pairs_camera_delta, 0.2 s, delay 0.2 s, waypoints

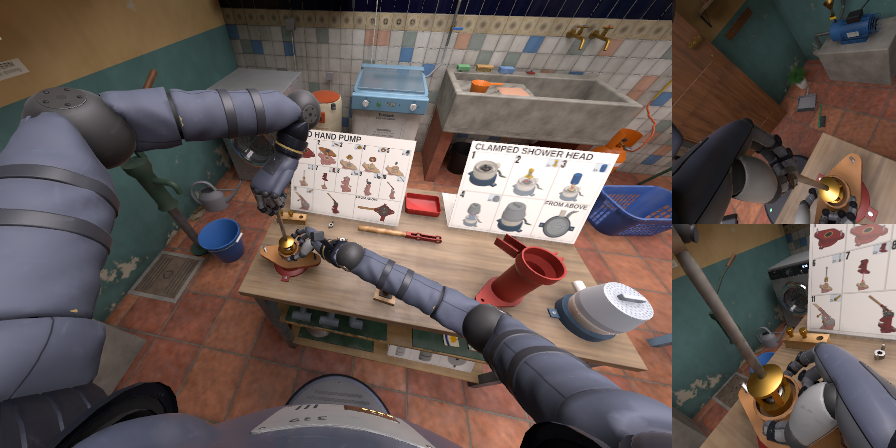R -138 74 687, -82 41 40, -7 -76 64, 37, tips 15 12 124, 15 81 125, 6 45 62, -10 43 56, -22 42 51. L -147 -42 542, 0 64 76, 66 -57 48, 2, tips 16 -38 125, 24 -56 125, 6 -54 125, -10 -43 56, -22 -41 51. Base. Head 5 50. Camera 647, 0 -64 -76

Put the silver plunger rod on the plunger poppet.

R: position x=+0 y=+1 z=+2 rotation rx=-0.1 ry=+0.3 rz=-0.7 grip=-15 thumb thumb_x=+1 thumb_y=+37 thumb_z=-9 index index_x=+5 index_y=-36 index_z=-10 middle middle_x=+0 middle_y=-1 middle_z=+1 ring ring_x=+0 ring_y=+0 ring_z=+0 little little_x=+0 little_y=+0 little_z=+0 | L: position x=+0 y=+0 z=+1 rotation rx=+0.0 ry=-0.9 rz=-0.9 grip=+9 thumb thumb_x=+0 thumb_y=+5 thumb_z=+0 index index_x=+0 index_y=-5 index_z=+0 middle middle_x=+0 middle_y=-6 middle_z=+0 ring ring_x=+0 ring_y=+0 ring_z=+0 little little_x=+0 little_y=+0 little_z=+0 | base forward=+0 left=+0 turn_left=+0.0 | head pan=+0.1 tilt=+0.0
